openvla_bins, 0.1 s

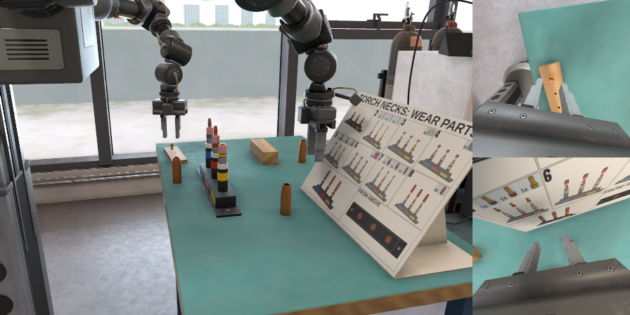R 192 -11 945, 0 95 31, 14 31 -94, 45. L -227 -81 1357, -1 95 31, 100 4 -9, 34. Base. Camera 414, 1 -95 -31

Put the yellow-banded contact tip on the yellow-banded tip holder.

128 128 128 128 128 128 105 128 128 128 128 128 128 79 128 128 128
